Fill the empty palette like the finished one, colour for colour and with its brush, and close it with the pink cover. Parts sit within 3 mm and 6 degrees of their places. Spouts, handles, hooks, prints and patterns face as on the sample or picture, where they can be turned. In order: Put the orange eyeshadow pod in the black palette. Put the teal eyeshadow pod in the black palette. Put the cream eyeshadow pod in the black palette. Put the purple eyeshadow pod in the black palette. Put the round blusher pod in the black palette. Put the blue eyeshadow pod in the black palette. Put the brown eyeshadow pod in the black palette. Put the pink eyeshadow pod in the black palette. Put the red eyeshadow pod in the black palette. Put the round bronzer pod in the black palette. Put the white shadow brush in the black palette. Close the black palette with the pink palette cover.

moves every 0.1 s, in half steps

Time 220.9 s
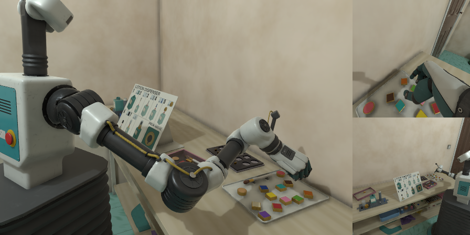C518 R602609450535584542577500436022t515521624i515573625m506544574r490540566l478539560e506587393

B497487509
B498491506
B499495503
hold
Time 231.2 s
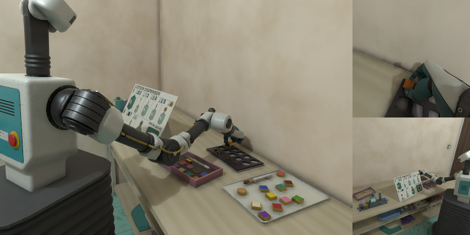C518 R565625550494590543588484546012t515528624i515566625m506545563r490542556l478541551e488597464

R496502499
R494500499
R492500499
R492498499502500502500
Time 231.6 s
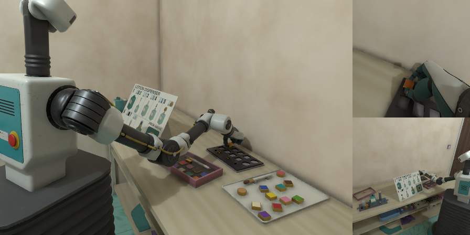C518 R565626550494590544588484545012t515528624i515566625m506545563r490542556l478541551e487598464

R492498499503500506500
R498500498504500515500
R502502498507500521500t500510498i502489497r500501500
R504502497509500523500t500503499i501496499
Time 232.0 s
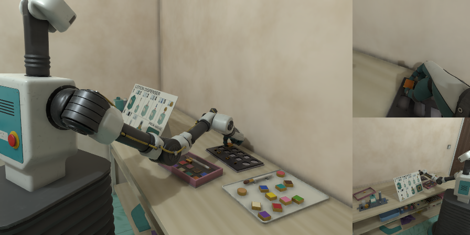C518 R564626550486587546589491545012t515528624i515566625m506545563r490542556l478541551e489596463

R504504497507500521500t500499500i500501500r500499500
R502502498504498515500t500497500i500503500r500499500
R500500498t500496500i500504500
Rt499497500i500503500
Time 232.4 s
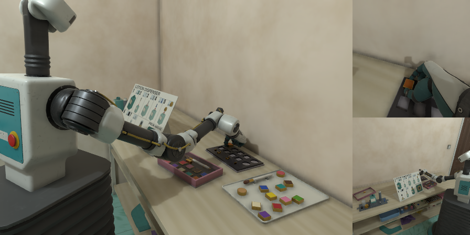C518 R565627550476584549589499546015t516526624i515569625m506545563r490542556l478541551e493593463

Rt499497500
hold
Rt498497500
hold
hold
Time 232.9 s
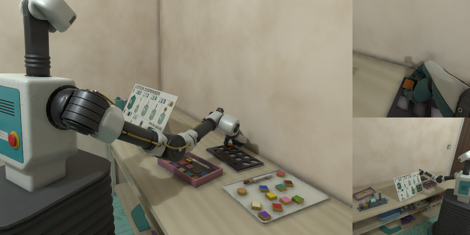C518 R565627550476584549589499546018t516524624i515571625m506545563r490542556l478541551e493593463

hold
hold
R499484496t497497501
R499470490500502500500t497495501i500502500m500499503r500499502l500499501
R505460474500514500500m500500506r500498503l501498505
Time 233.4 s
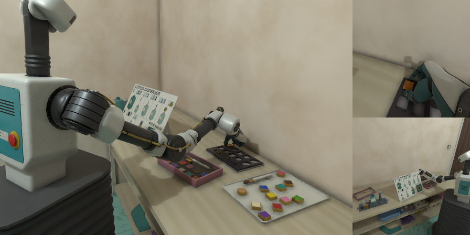C518 R566625549476584549589499545021t514521624i515571625m506545563r490541557l478541551e493593463

R508462457500524500500t501499500m500500506r500499506
R514472437500532500500t501501500m500500506
R518482426500536500500m500499505r500500503
R520488420498540500500m500500502r500500502l500500502
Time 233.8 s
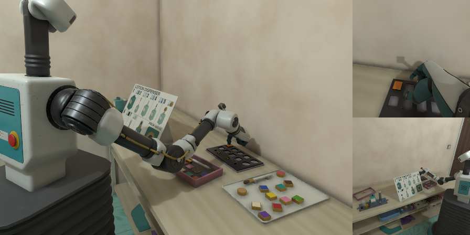C518 R569620538487584553597499526022t515521624i515573625m506544571r490540562l479539556e492601455

R520490424498540502500m500500502r500500502
R520490424498540502500m500500502r500500502
R520490424500540500500r500500502l500500502
R520492422500540500500r500500502
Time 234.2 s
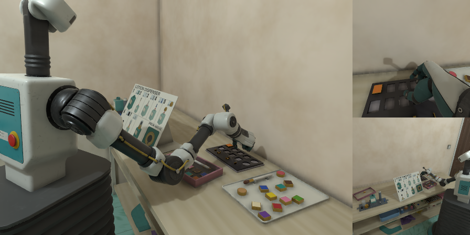C518 R574619523501584554600500498022t515521624i515573625m506543574r490540564l478539558e491607446

R520492422498540500500
R520494424498540502500l501500501
R520494424498540502500
R520494424498540502500
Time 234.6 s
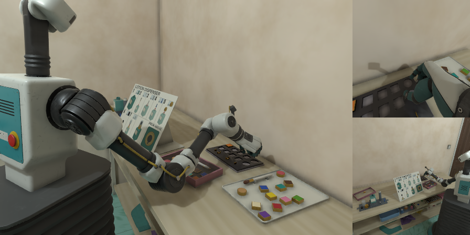C518 R579618507516585551595500470022t515521624i515573625m506543574r490540566l479539559e492609439

R520494422498540500500
R520496424498540500500
R520498424498540500500
R520498426498540502500
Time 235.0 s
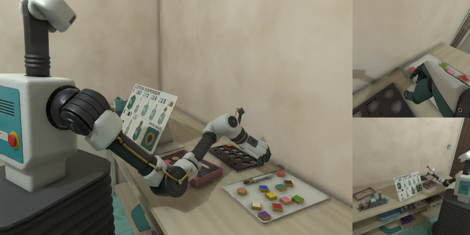C518 R584618491529585544583500445022t515521624i515573625m506543574r490540566l479539559e494609433

R522498426500540502500
R522500426500540500500
R522500424498540500500
R520500424498540502500
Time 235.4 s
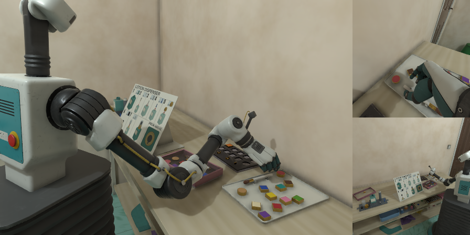C518 R590619476539585534565500424022t515521624i515573625m506543574r490540566l479539559e497608429

R519500428498538502500
R518504436498534500500
R515508447498528500500
R508512467500518500500
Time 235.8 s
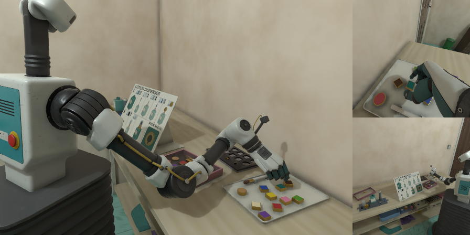C518 R594620462546586523545500411022t515521624i515573625m506543574r490540566l479539559e500605427

R502514482500510500500
R499510492
hold
hold
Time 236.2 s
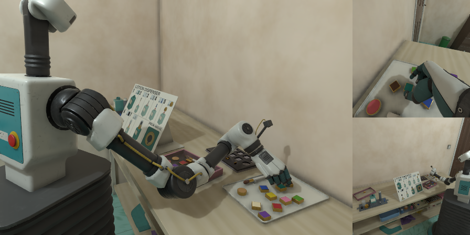C518 R595623460547586521541500409022t515521624i515573625m506543574r490540566l479539559e500605426

hold
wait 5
R496508501
R496520501
R496528499
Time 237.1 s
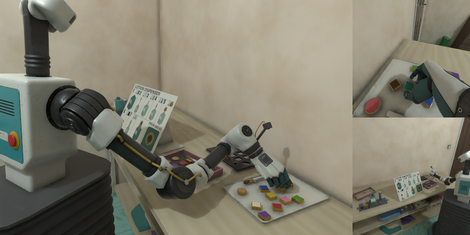C518 R595626460547586521541500409022t515521624i515573625m506543574r490540566l479539559e500606426

R496522498
R496512499
hold
hold
Rt501505500i500495500
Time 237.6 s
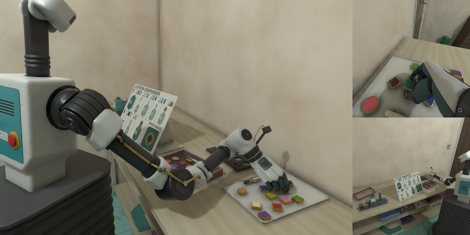C518 R595629460547586521541500409022t515521624i515573625m506543574r490540566l479539559e499607426

hold
Rt500505500i500495500
Rt500505500i500495500
Ri500495500
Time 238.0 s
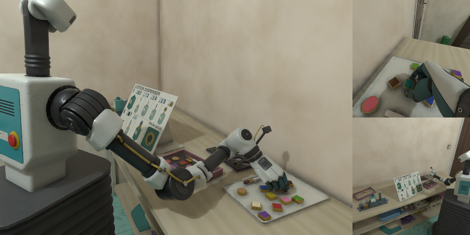C518 R595629460547586521541500409014t515526625i515568626m506543574r490540566l479539559e499607426

Rt500501500i500499500
Rt500505498i500494498m500500499r500500499l500500499
Rt501511497i502489497m500500497r500500497l500500498
Rt501515496i502486496l500500497
Rm500500497r500500497
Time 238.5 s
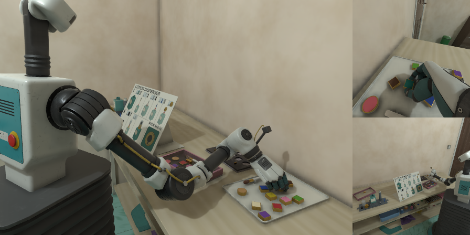C518 R595629460547586521541500409012t515528624i516566625m506544572r490540564l479539558e499607426

Ri501486496m500500497r500500497l501501497
Rm500500497r500500497
Ri502486496m500500497r500500497l501501498
Rm500500497r500500497l500500498
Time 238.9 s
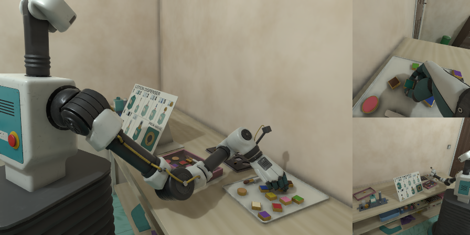C518 R595629460547586521541500409012t515528624i515566625m507544568r490540560l479540555e499607426

R498488500
R498474502m500500497r500501497l500500498
R494460511500496498500
R488454527498486498500
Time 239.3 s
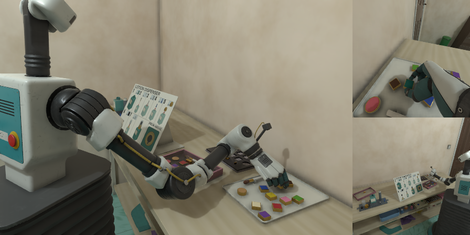C518 R595625461547586521542500409012t515528624i515566625m507544565r490541557l479540552e499606427

R484462542496474498500m500501498r500501499l500501499
R481474556494464497500
R478486562494460497500
R477490566494460497500r499501499l500501499
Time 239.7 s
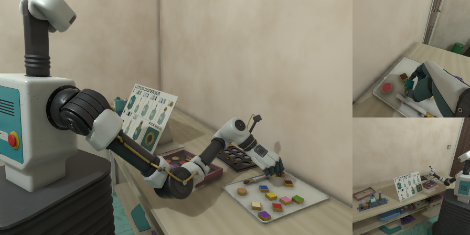C518 R591620472543586528560496420012t515528624i515566625m507545563r490542556l478541551e497608429

R477490568496460498500
R479490568496460498500
R477492568496458498500
R477490568494458497500
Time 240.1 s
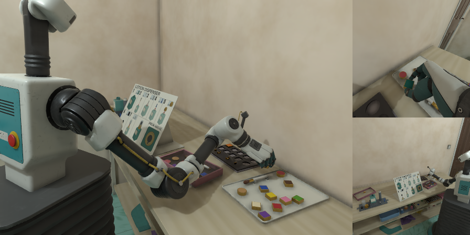C518 R587619486535587536580493441012t515528624i515566625m507545563r490542556l478542551e494610432

R477492568494460497500
R479492566496460498500
R479494568496460498500
R479494568497460496500
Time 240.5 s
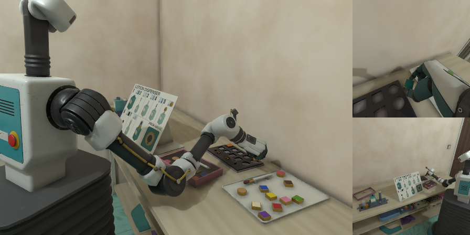C518 R583618498526587541592490463012t515528624i515566625m507545563r490542556l478542551e492610437

R477496568494460497500
R477496568496460498500
R479496568496460498500
R479500568496460498500
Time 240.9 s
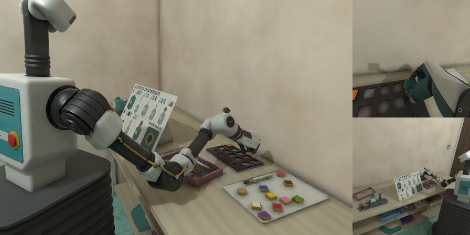C518 R579618512516589544599487490012t515528624i515566625m507545563r490542556l478542551e491609443

R479498568494458497500
R477500570494458497500
R477500570496460498500
R479498568496462498500
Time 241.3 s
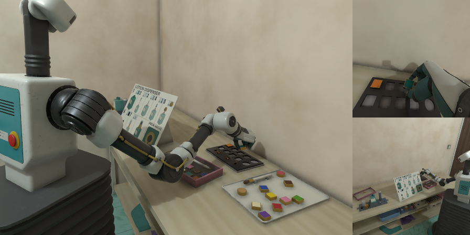C518 R574619528503590543596486523012t515528624i515566625m507545563r490542556l478542551e491605451

R480500564496464498500
R481504556496466498500
R484512542498474498500
R491514523498484498500
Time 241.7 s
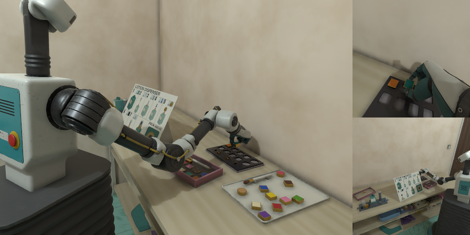C518 R570621540495591540588486545012t515528624i515566625m507545563r490542556l478542551e492599458

R495514509
hold
hold
hold
hold
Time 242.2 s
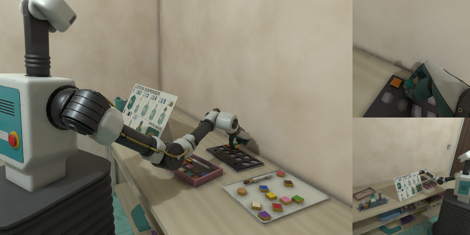C518 R570623541494592539587485547012t515528624i515566625m507545563r490542556l478542551e491599459

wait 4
R496500498
R497502496502502500500
R497504496
R498504498
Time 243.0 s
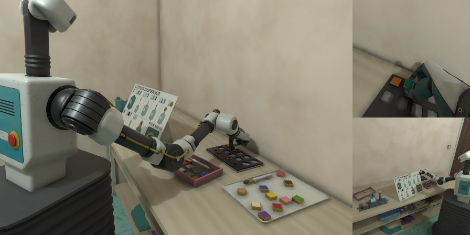C518 R570625541494591540587485546012t515528624i515566625m507545563r490542556l478542551e491600458

R496504499
R496504499
R494500499
R492498501t502514496r500501500
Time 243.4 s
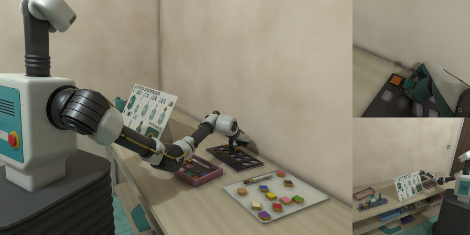C518 R570626541494591540587485546012t515528624i515566625m507545563r490542556l478542551e491600458

R490498501500500502500
R492498499501500506500
R498500498504500515500
R502502498507500521500t501510497i501489497
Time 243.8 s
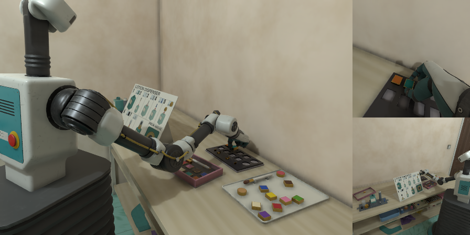C518 R569626541490590541588489546012t515528624i515566625m507545563r490543556l478542551e491599458

R504502497509500523500t500503499i500496499
R504502497507500523500t500499500i500501500
R504502497504500515500t500497500i501503500
Rt499496500i500504500
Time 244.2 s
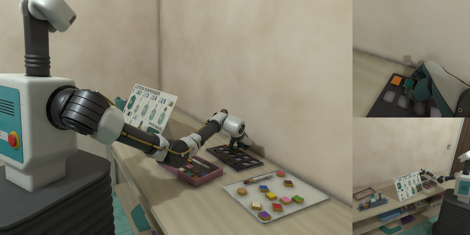C518 R570627541477586546589500546015t516526624i515567625m507545563r490543556l478542551e496595458

Ri500503500
R496498499500500500500i500503500
Rt499498500
Ri500503500
hold
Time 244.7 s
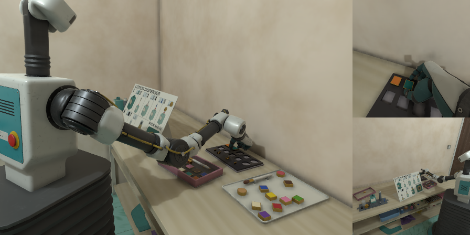C518 R570627541476586546589500546018t516524624i516571625m507545563r490543556l478542551e496595458

hold
Rm500499511r500497510l501497509
Rt499505499i500494499m500499510r500497509l501497508
Rt500510498i501488498m500500505r500499505l501499504
Rt500512498i501487498m500500497r500501497l501501498
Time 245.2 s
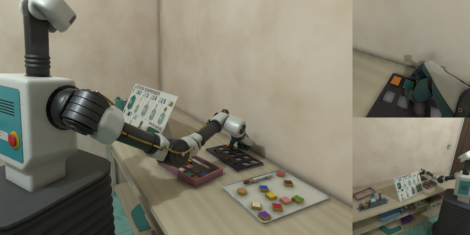C518 R570627541476586546589500546016t516526623i516571625m507543572r490540564l479539558e496595458

Rt500504500i501494499m500500497r500500497
Rt499493501i499506501m500500502r500499503l500499503
R496492499t498492501i498507501m500500502r500499503l500499504
R496482498t498492501i498507501m499500505r500499503
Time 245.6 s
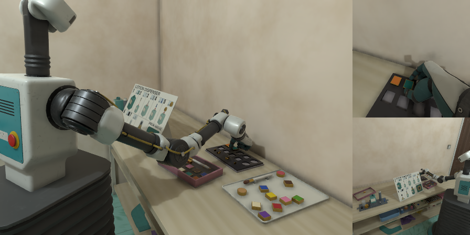C518 R570627541476586546589500546017t516524624i515570625m507544571r490540564l479539558e496595457

R491468491500502500500i499503501m499500502r500500502
R483454478500504500500t500501500i500499500m500500502
R471454462498508498500m500500501r500501501
R461462446498512498500
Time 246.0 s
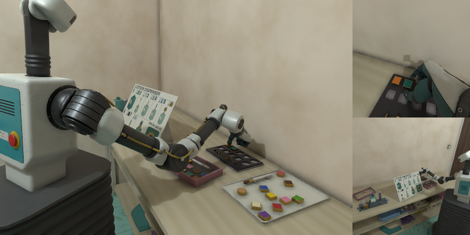C518 R567620537478586546590500543021t515522624i515572626m506543573r490540566l479539559e495599453

R457474444498512500500
R460482448500510500500
R469486460500508500500i500499500
R478490471
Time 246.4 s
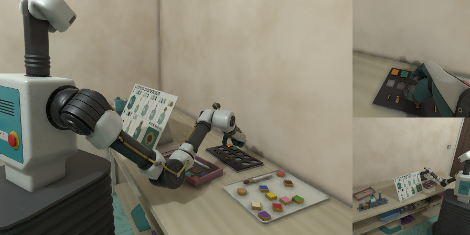C518 R560617526482586547593499536020t515522624i515572626m506543574r490540566l479539559e492608443

R486492484500502500500
hold
hold
R498496500
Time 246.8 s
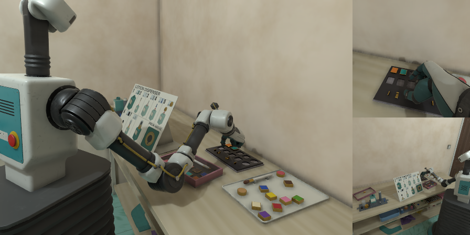C518 R558616524483586547594499535020t515522624i515572626m506543574r490540566l479539559e491609441

hold
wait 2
B500500496
B500500486
B499499470
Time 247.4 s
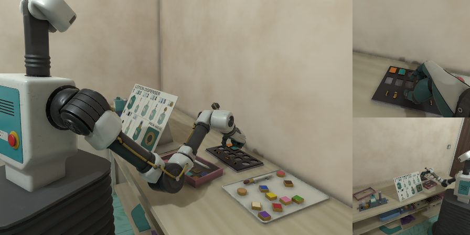C518 R560616522484586548594500533020t515522624i515572626m506543574r490540566l479539559e492609439

B499499454
B499499442
B499499434
B498499429
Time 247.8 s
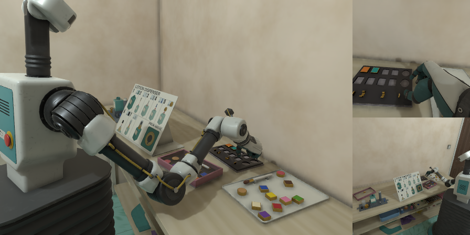C518 R572616494491586550598500518020t515522624i515572626m506543574r490540566l479539559e492609423

B498499429
B499499432
B499499438
B499499448
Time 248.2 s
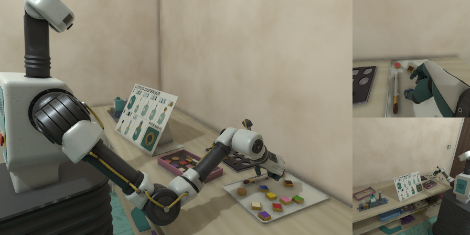C518 R581616457501586551600500498020t515522624i515572626m506543574r490540566l479539559e489609404

B499499463
B500500479
hold
hold
